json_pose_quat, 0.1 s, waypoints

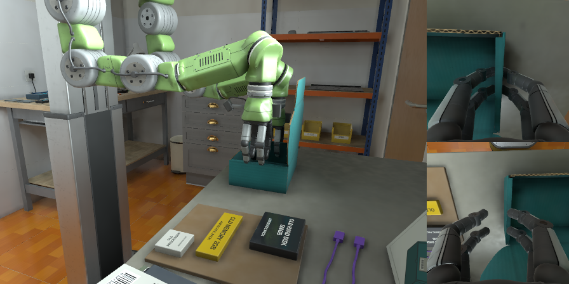R 568 -141 951, 0 0 -100, -1 100 0, 32, tips 19 -24 146, 18 24 147, -18 24 146, -18 -24 147. L 561 111 888, 0 0 -100, -2 100 0, 3, tips 18 10 146, 18 -9 146, -18 -9 146, -18 10 146. Base. Camera 741 -860 1189, -36 89 -27, 93 38 1
{"right": {"position": [0.568, -0.141, 0.951], "rotation": [0.000, 0.006, -1.000, 0.002], "gripper": 0.032, "thumb": [0.019, -0.024, 0.146], "index": [0.018, 0.024, 0.147], "middle": [-0.018, 0.024, 0.146], "ring": [-0.018, -0.024, 0.147]}, "left": {"position": [0.561, 0.111, 0.888], "rotation": [0.002, 0.008, -1.000, 0.000], "gripper": 0.003, "thumb": [0.018, 0.010, 0.146], "index": [0.018, -0.009, 0.146], "middle": [-0.018, -0.009, 0.146], "ring": [-0.018, 0.010, 0.146]}, "base": [0.000, 0.000, 0.000]}

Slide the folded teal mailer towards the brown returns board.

{"right": {"position": [0.569, -0.142, 0.950], "rotation": [0.003, 0.004, -1.000, -0.003], "gripper": 0.033, "index": [0.018, 0.025, 0.147], "middle": [-0.018, 0.025, 0.147]}, "left": {"position": [0.562, 0.110, 0.888], "rotation": [-0.001, 0.009, -1.000, 0.000], "gripper": 0.000, "thumb": [0.018, -0.013, 0.133], "index": [0.018, 0.023, 0.126], "middle": [-0.018, 0.024, 0.126], "ring": [-0.018, -0.023, 0.125]}, "base": [0.020, -0.007, -0.002]}
